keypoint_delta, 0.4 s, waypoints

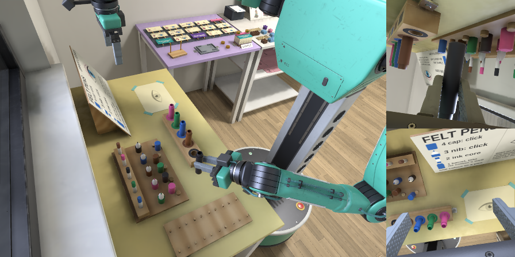R -219 389 687, 0 100 0, -46 0 89, 110. L 73 616 440, -76 41 50, -55 0 -83, 22. Base. Camera 733, 6 72 69, 100 -8 0

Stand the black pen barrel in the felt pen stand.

R500500500 L496511574506486519482486484 B500500500
